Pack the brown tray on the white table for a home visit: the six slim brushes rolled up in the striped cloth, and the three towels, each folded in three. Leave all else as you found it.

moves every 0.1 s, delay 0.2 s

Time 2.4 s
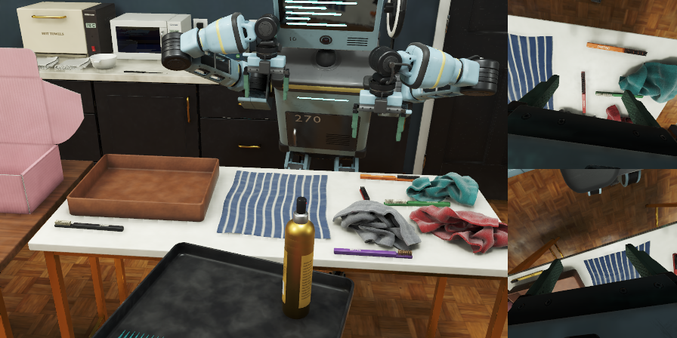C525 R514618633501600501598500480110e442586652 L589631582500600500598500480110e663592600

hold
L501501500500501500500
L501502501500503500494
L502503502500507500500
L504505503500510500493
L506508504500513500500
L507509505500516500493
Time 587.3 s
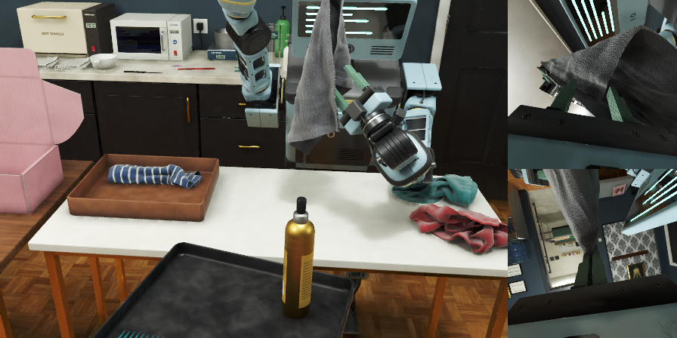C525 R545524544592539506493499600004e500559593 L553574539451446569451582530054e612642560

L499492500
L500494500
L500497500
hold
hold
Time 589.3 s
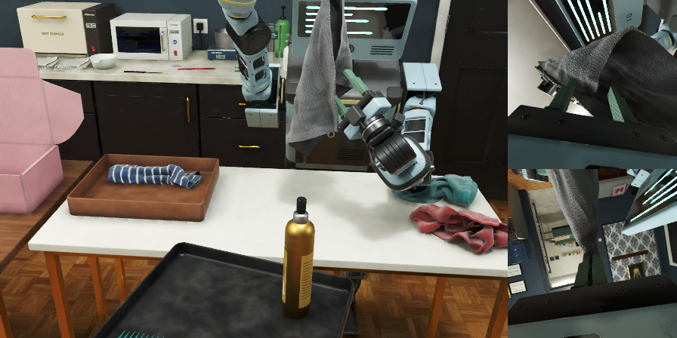C525 R545524544592539506493499600004e500559593 L553578539451446569451582530057e612645561

L494499504
L495500504
L496500504
L497499503e502500499
L498499502
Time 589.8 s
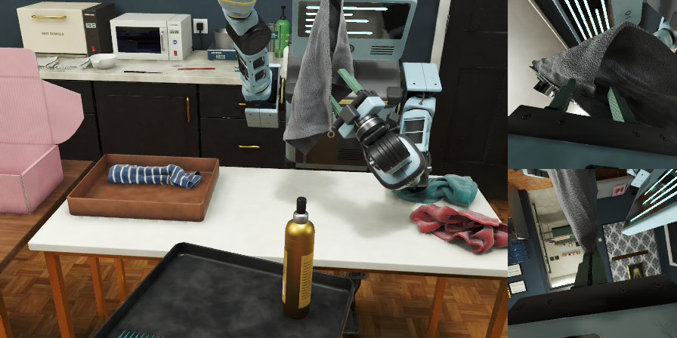C525 R545524544592539506493499600004e500559593 L550578542451446569451582530057e611646562

R501500500
L500500501
hold
hold
hold
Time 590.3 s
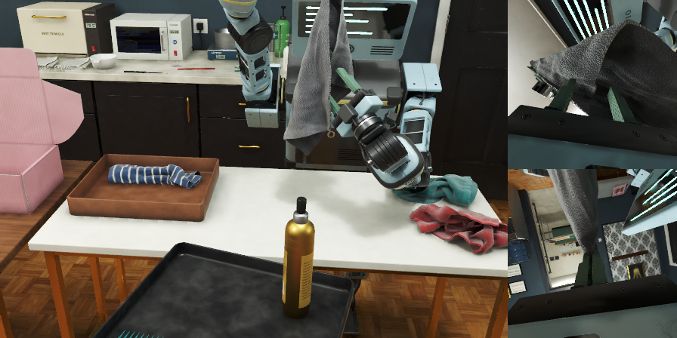C525 R545524544592539506493499600004e501559593 L549577543451446569451582530057e611646561

hold
hold
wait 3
L498498500500500500494
L496496500
L498495499500500500494
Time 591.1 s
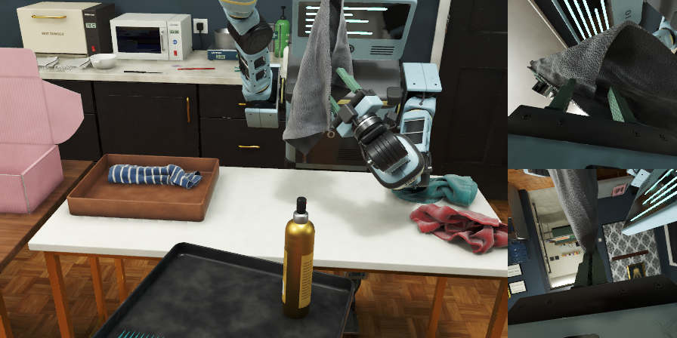C525 R545524544592539506493499600004e501559593 L549577543451446569451582530057e611646561

L501496499
L503496498500500500494
L503496498
L501497500500500500494
L499498501
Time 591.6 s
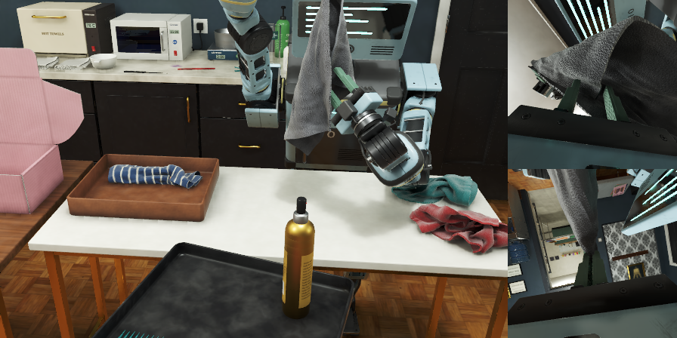C525 R545524544592539506493499600004e501559593 L549575542451446569451582530041e611644561

L499499501500500500494
hold
L500500500500500500494
hold
L500500500500500500494
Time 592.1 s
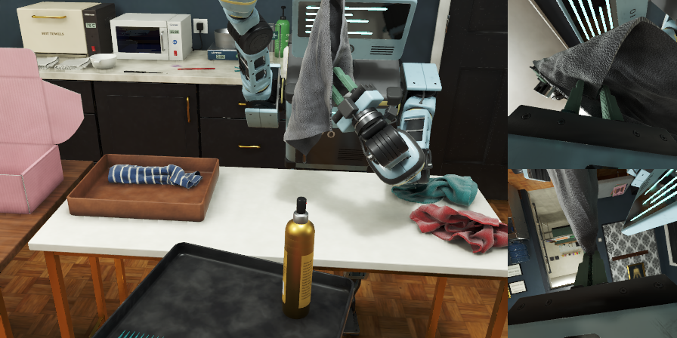C525 R545524544592539506493499600004e501559593 L549574542451446569451582530029e611643561

hold
L500500500500500500495
hold
hold
hold
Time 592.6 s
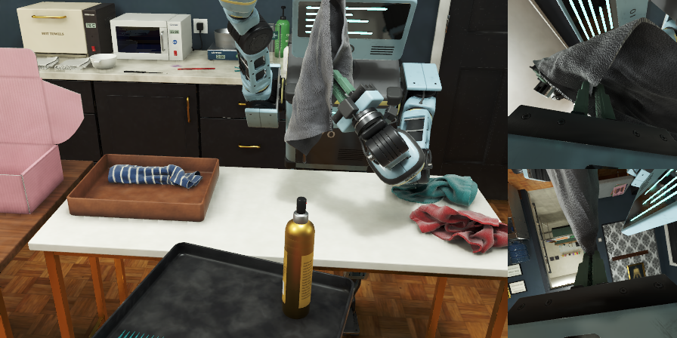C525 R545524544592539506493499600004e501559593 L549574542451446569451582530012e611643561

L500500500500500500496
hold
L500500500500500500497
hold
hold
hold
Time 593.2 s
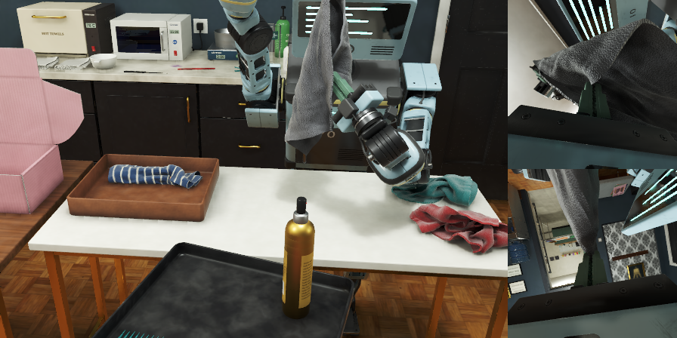C525 R545524544592539506493499600004e501559593 L549574542451446569451582530003e611643561

L500500500500500500497
hold
hold
L500500500500500500504
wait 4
R498502499e486507495 L503500500497499500500
R495504499e477513493 L506501499493498500500
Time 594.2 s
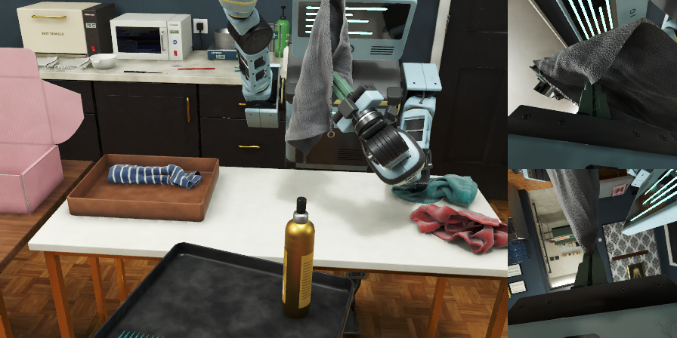C525 R545524544592539506493499600004e501559593 L549574542451446569451582530003e611643561

R493507499500501500500e475514491 L506502497491496500500
R493507499 L507502497491496500500
R494507499500501500500 L508501498490496500500
R493508500500501500500 L509501498488495499500
R492510499500501500500 L509501497487494499500
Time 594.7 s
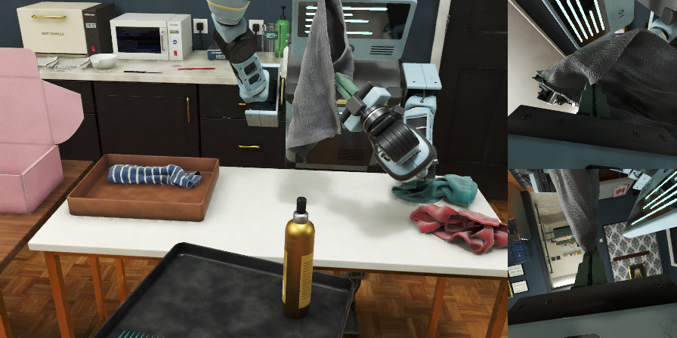C525 R542527544592539505495500600004e491564590 L552575541448455573450585516003e613640559

R492511498500501500500 L509501497487494500500
R493511498500501500500 L509501497487494500500
R492512499500502501500 L510500497486494499500
R492512499 L510500497485494499500
R492513498500501500500 L509500497485494499500
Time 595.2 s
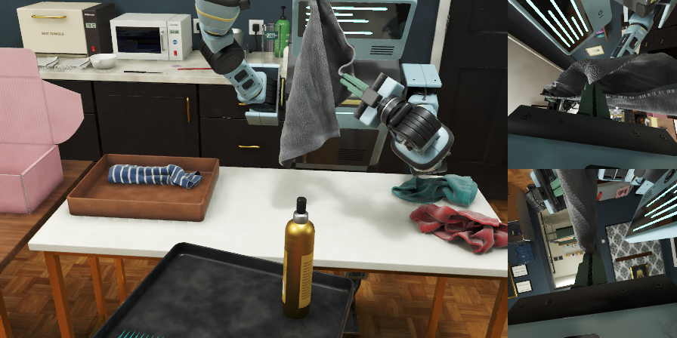C525 R538533543592540503497500600004e482571588 L557576540439473575450586490003e619633556

R492514497500502500500 L509500496484493500500
R492514497 L509500496484493500500
R492514498500502501500e485511502 L509500497484493499500
R493515498e484511503 L509499497484493499500
R493516498500502500500 L509499497483493500500
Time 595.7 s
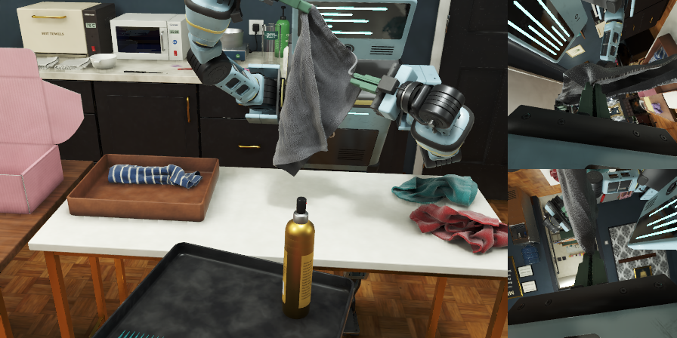C525 R534540542591541500500500600004e474579587 L562576538430495571453579460003e625626554

R493516497500502500500 L508499497483493500500
R493516497 L509499497484493499500
R493515498500502500500 L509498497484493499500
R494515498 L508498496484493500500
R494515498500502501500 L507498497484493500500
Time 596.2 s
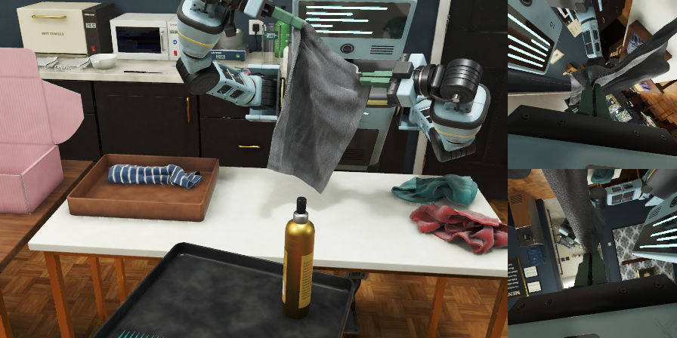C525 R530549541591541497503500600004e466586588 L566575536421516559461562432003e632621553

R494516497500502501500 L507498497484493499500
R495516497 L507497497485493499500e516494501
R495516498500502500500 L506497497485494500500
R496515498 L506497497486494500500
R496514498500502500500e490508505 L505497498486494500500
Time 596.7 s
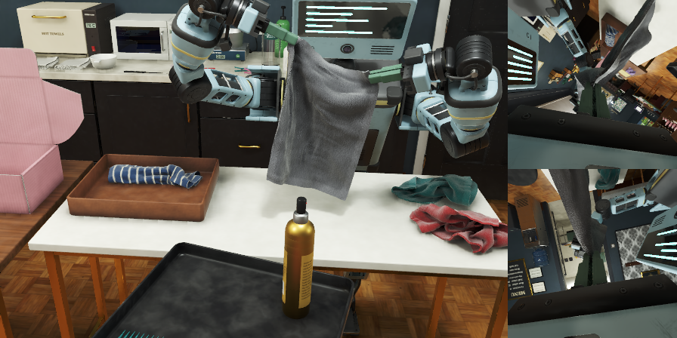C525 R527557540591542494506500600004e460592589 L570574534415531542472540413003e639617553

R496515497e490507506 L505497497487494499500
R497514498500501501500e492508505 L504497497488495499500
R497513498500501501500 L504497498488495500500
R498512498500502500500 L504497499489495500500
R498512498 L503497498490496500500
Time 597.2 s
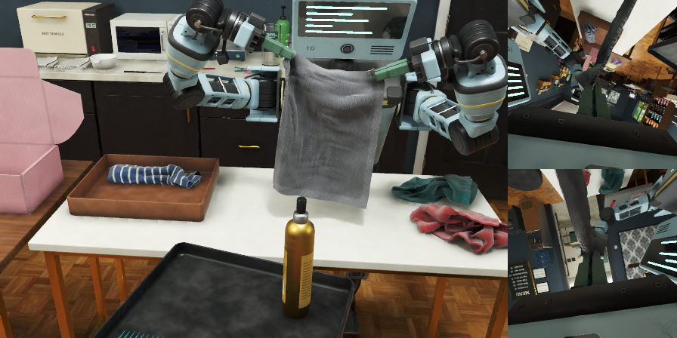C525 R525565539590542492509500600004e455598591 L572572533411540524481517403003e645615554

R498511499500501500500 L502497498491496500500
R498509498 L502498499493497500500
R499505499 L501498499495498500500
hold
L500500500
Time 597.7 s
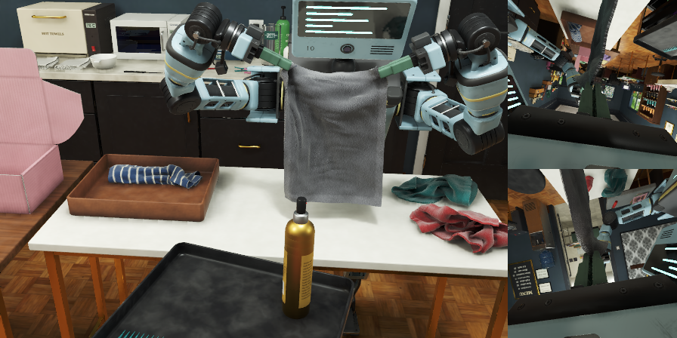C525 R524571538590542490511500599004e452602593 L574571532410542511488501401003e649615554

hold
hold
hold
hold
hold
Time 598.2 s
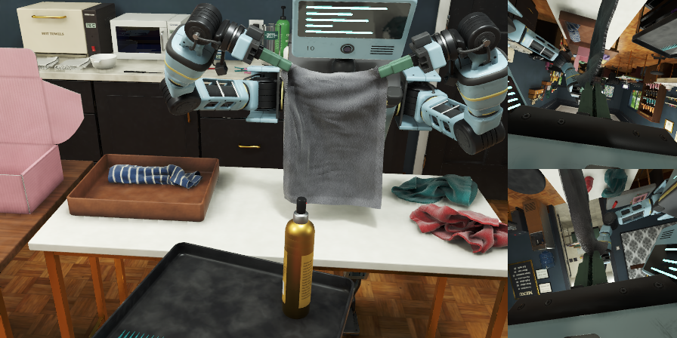C525 R524571538590542490511500599004e452602593 L574571532410542510489500401003e649615554

hold
hold
hold
hold
hold
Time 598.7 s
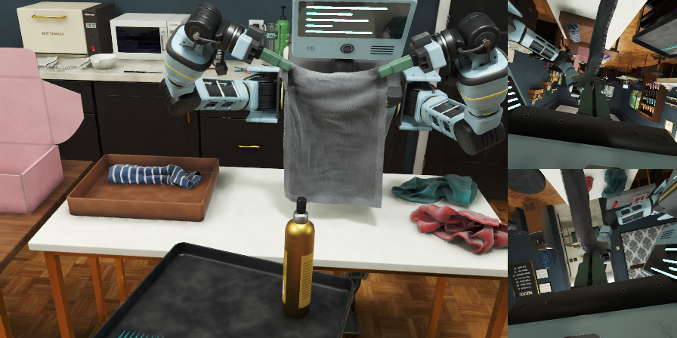C525 R524571538590542490511500599004e452602593 L574571532410542510489500401003e649615554

hold
hold
hold
hold
hold
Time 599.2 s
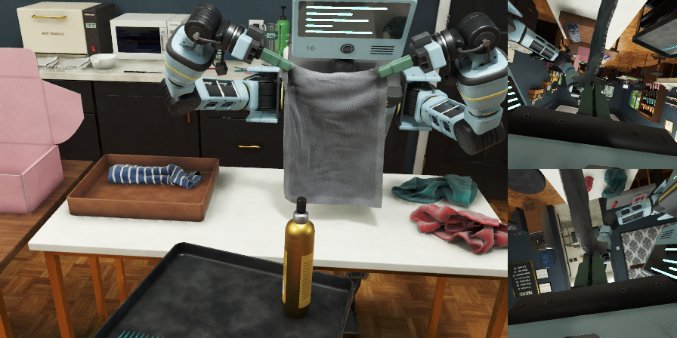C525 R524571538590542490511500599004e452602593 L574571532410542510489500401003e649615554

hold
hold
hold
hold
hold
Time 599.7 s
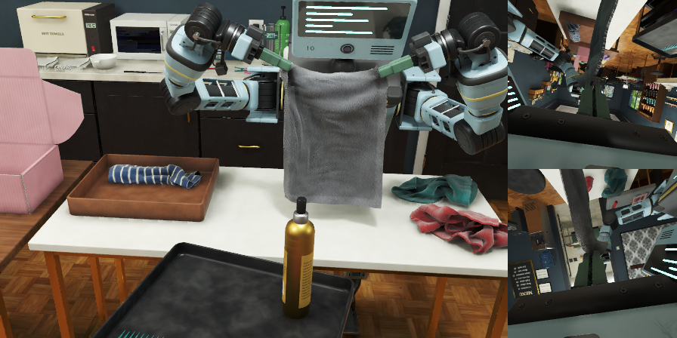C525 R524571538590542490511500599004e452602593 L574571532410542510489500401003e649615554

hold
hold
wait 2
R499500498500501501500 L499500498
R498500495 L498501496500500499500
R497501492 L497501493
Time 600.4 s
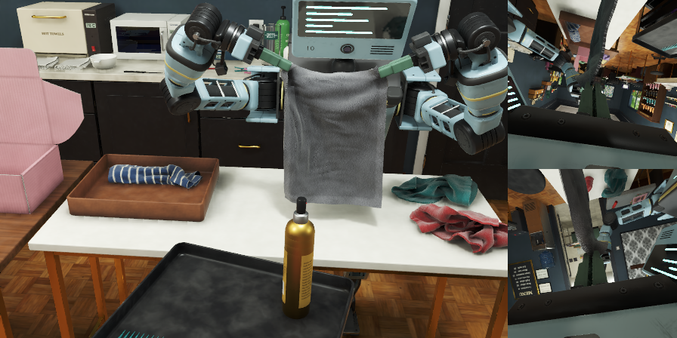C525 R524571538590542490511500599004e452602593 L574571532410542510489500401003e649615554

R495503489 L495502489500500499500
R493503486500500501500 L493503486
R491503483500500502500 L492503483500499499500
R491503481500501502500 L492502481499499498500
R491503481500501502500 L491503481499500498500
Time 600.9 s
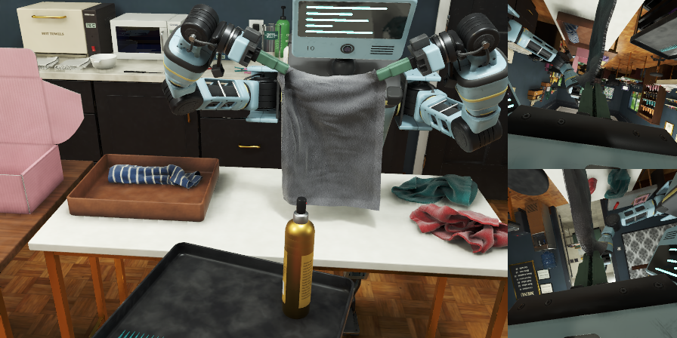C525 R522572533590543490511500599004e454601591 L571572528411543511488500401003e646613554

R490503481 L491504481500500498500
R490503481500500502500 L491503481
R491504480 L491503481499499498500
R491504480500501502500 L491503481
R490503480500501502500 L491503480499500498500
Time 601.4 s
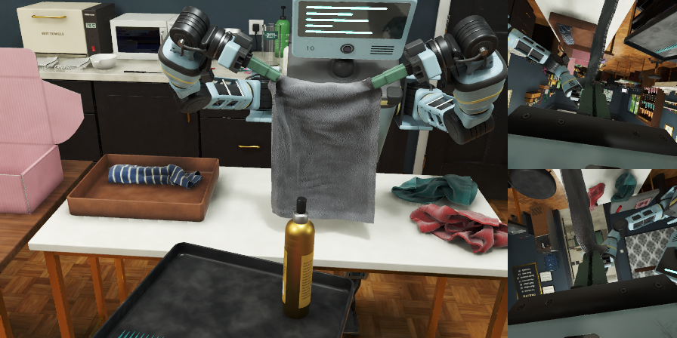C525 R517574523588546490511500599004e461598586 L567573517412546511488501401003e640607554

R490503480500501502500 L492503480
R492504482 L493503483500499499500
R493505485500500502500 L493504486500499499500
R494505489 L495505489
R496506493 L496506492499500499500
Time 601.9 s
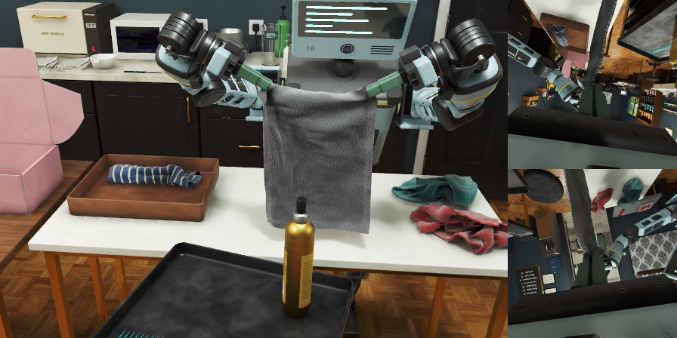C525 R512576513587549490511500599004e471592582 L562575507413549510489500401003e632598556

R497508497 L498508496
R498510500500501501500 L499508501
R499510504 L500510504500499499500
R501511508e475517507 L500511508500500499500
R501512512 L501513512
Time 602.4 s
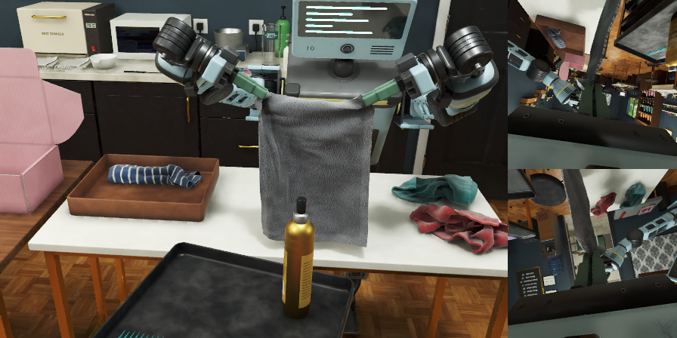C525 R509580510586550490511500599004e474591580 L560579504414550509489500401003e629597557

R501514515500500501500 L502514515500500499500
R502514517 L502514517e517524496
R502515519501500501500 L502515519500501499500
R502516520501500502500 L502516520500501498500
R502516521 L502516521
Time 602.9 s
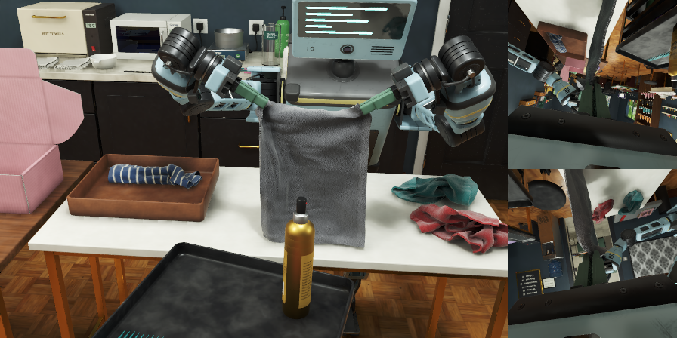C525 R510587516585552490512501599004e461601585 L560586510415552509490500401003e636610554

R502516522500500502500 L502516522500500498500
R502517522 L503517522500500498500
R502517523500499502500e482512518 L502517522500500498500
R502518523e483508517 L502518522500501498500
R502518523501500502500 L502518523500501498500
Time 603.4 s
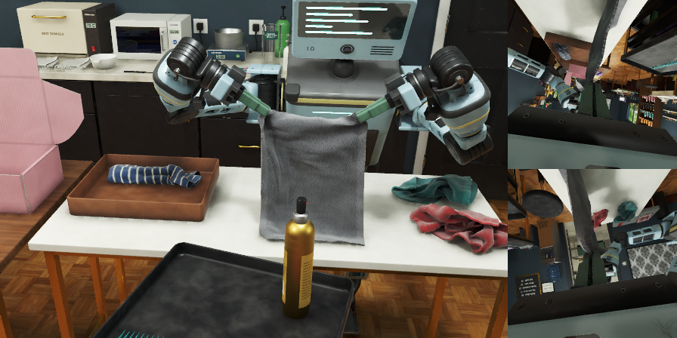C525 R512596528583555490512500599004e450611594 L562595522417554509489500401003e643623554

R502519523 L503518523500500498500
R503517523500500502500 L503516524500500498500
R502517523500500502500 L503517524500500498500
R502517523501500502500 L502518523500501498500
R502518523501500502500 L502518523499501498500
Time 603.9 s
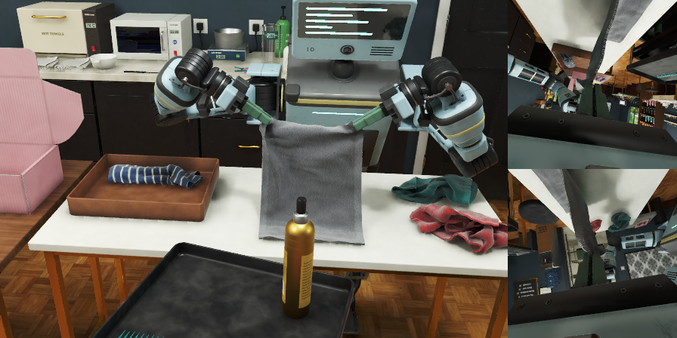C525 R513605540581557490512500599004e441616604 L563604535418557509489500401003e649633555

R502518523500500502500 L502518523500500498500
R502518524500500502500e489503522 L503517523500500498500
R503518523500500502500e491501520 L503517523500500498500
R503518523501500502500e491502521 L502518523500500498500
R502518523501500502500 L502518524500501498500
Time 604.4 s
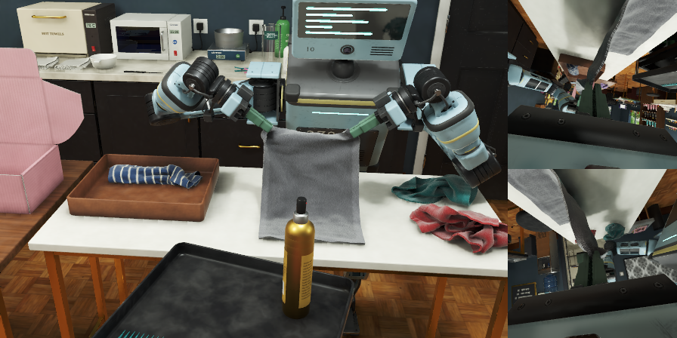C525 R514615553579560490512500599004e435620615 L565614547420560509489500401003e654641558

R501517523500500502500 L502517523500501498500
R502517523500500502500 L503518523499500497500
R502518523500500502500 L503518523
R502518523501500502500 L503517524500500498500
R502518523501500502500 L502517523500500498500
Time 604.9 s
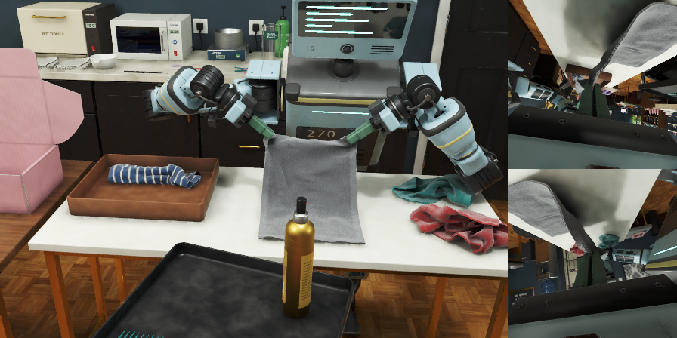C525 R516624565577563491512500599004e430621626 L566624560423563508489500401003e658648562

R502517523500500502500 L502517522500500498500
R502516522500500502500 L502516522500501498500
R502514518 L502514519
R501511514500500501500 L502511514500500499500
R502508510 L503511510
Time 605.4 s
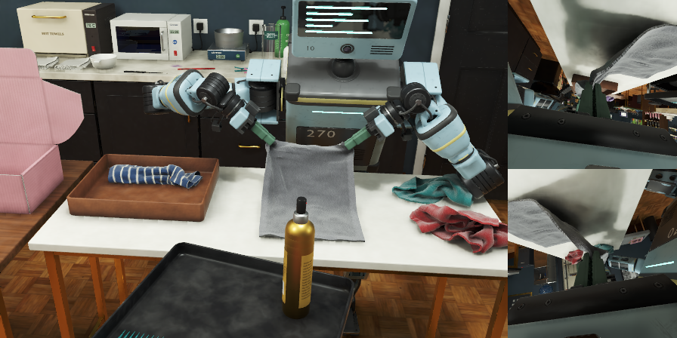C525 R517634578575566491512500599004e428620638 L567633572425566508489500401003e661653565

R503499499 L503500499500500500500 B500500500
B500500500
L503500498500500500500
hold
hold
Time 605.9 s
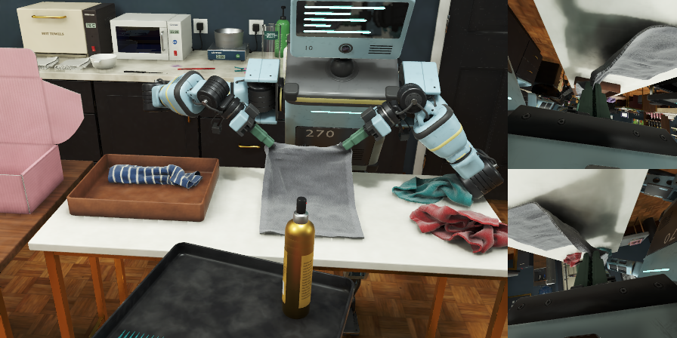C525 R517636581574566491512500599004e427620642 L567634575426566507489498401003e662653565

hold
Le504496500
Le508492499
Le509490499
hold
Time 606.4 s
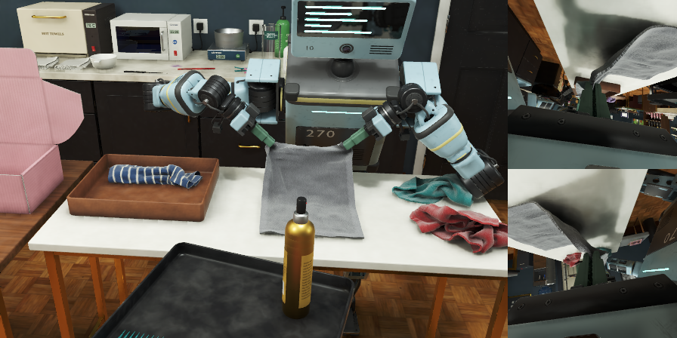C525 R517636581574566491511501599004e427620642 L567634575426566508489499401003e662653565

L500499500
hold
hold
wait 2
Le507492500
Le518479500
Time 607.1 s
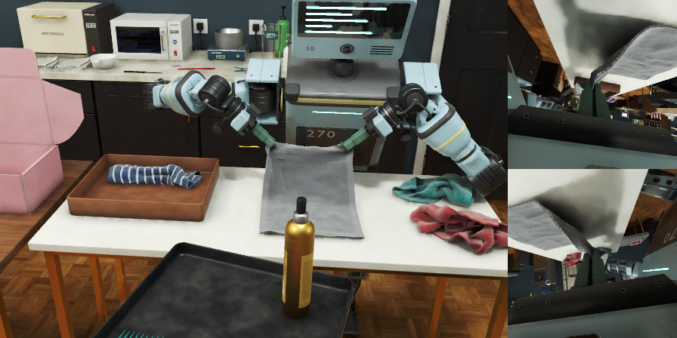C525 R517636581574566491512501599004e427620642 L568634575426566508488499401003e665650565

Le525470500
Le525467502
Le522467503
Le519467504
Le517468504
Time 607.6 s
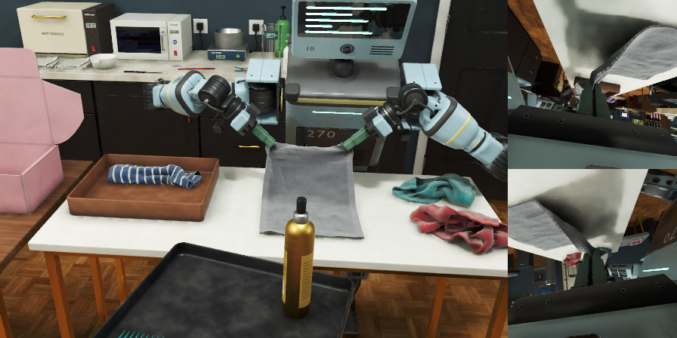C525 R517636581574566491512501599004e427620642 L567634575426566508488499401003e673639565

L501499499e515468505
Le513469506
Le512468507
Le510470507
Le506470507
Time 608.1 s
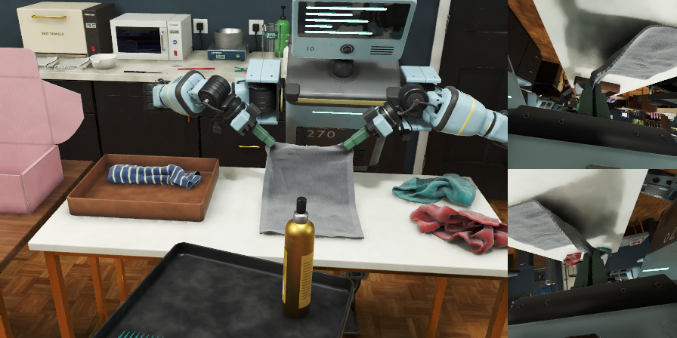C525 R517636581574566491512501599004e427620642 L568634575426566508488499401003e682622567

Le506470507
R500500500 Le504479506
L500499500499500500500
hold
hold
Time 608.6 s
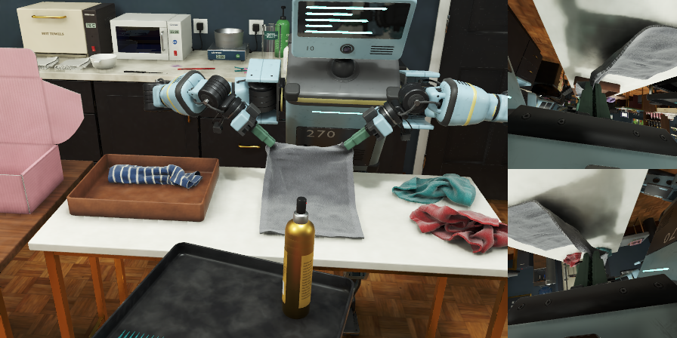C525 R517636581574566491512501599004e427620642 L568634575426567508488499401003e685607571

hold
R500501499 L500501498
R500502497 L500503496
R500503494 L501505494
R499504491 L501506492501499500500
R499505489501500500500 L501507490
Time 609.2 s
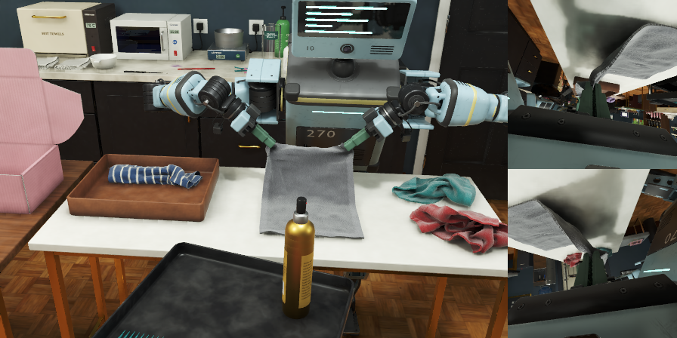C525 R518637580574566491511501599004e427620641 L568635574426567508488498401003e685607571

R499506488502501500500 L500508488501499499500e501502499
R499506487503503501500 L500508487503498499500
R499507486504504501500 L500508487505496499500
R499507486506506500500 L500509486507493498500
R499508486509509500500 L500509486508491498500
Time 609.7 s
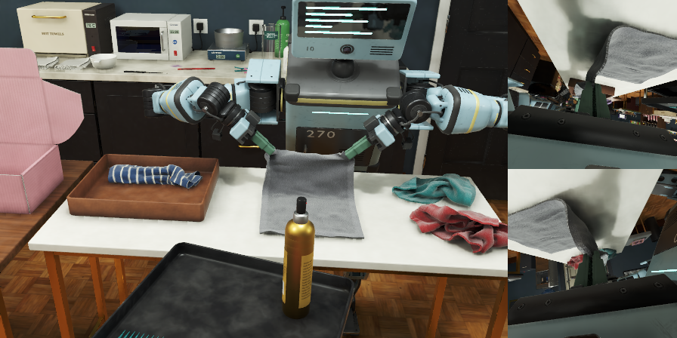C525 R517640574574567492514497599004e428623636 L568639568426567509491503400003e685609570

R499509486510510501500 L500509486509490498500
R499509486511510501500 L500509486510490497500
R499509486511511500500 L500509486511490497500
R499509487511511500500 L500510487511489497500
R499509488512511500500 L500510488511488497500e497498498
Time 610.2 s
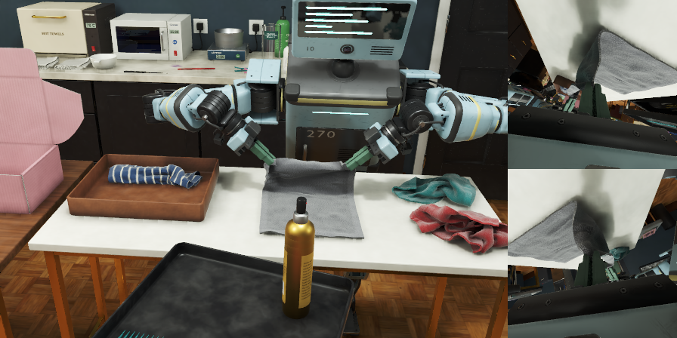C525 R517644566572569492529480593004e430625629 L567643561428569508508519402003e683611569

R499510488512512500500 L499510488511488498500e497497498
R499511488512512500500 L499510489511489498500
R499511489511512500500 L500511489512488497500
R499510489511512500500 L500510489512488497500
R499511490512511500500 L500511490511488498500
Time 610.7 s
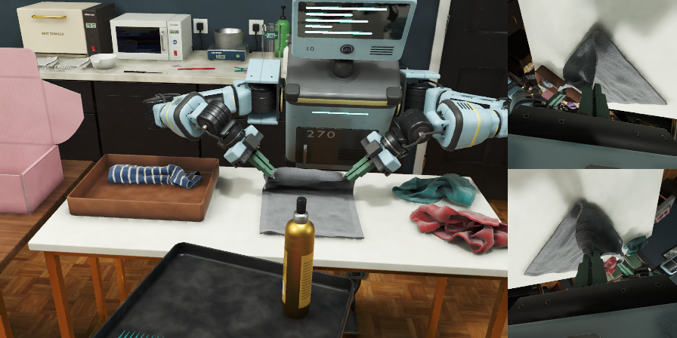C525 R516650560570571492548461579004e431627624 L567649554430571507529538412003e681611567

R499511491512511500500e502499494 L499512491511488498500
R499512492511512500500 L499512491511488498500
R499512492510512500500 L500512492511489498500
R499512492511511500500 L500512492510489498500
R499511493510510500500 L500512494509490498500
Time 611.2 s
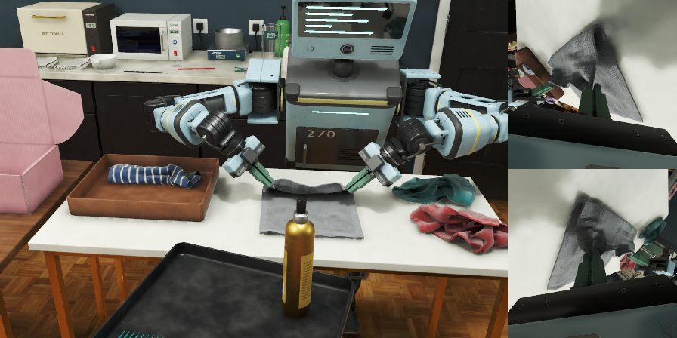C525 R516656555569572492563447557004e433628621 L566655549431572507549553431003e679612565

R499511495509509500500 L500511495508491498500
R500510496507508500500 L499510496507492499500
R500510497507508500500 L499510497506492499500e496500498
R499508497506507500500 L500508497506493499500e498498499
R499506498504505500500 L500506498505495499500e498498499
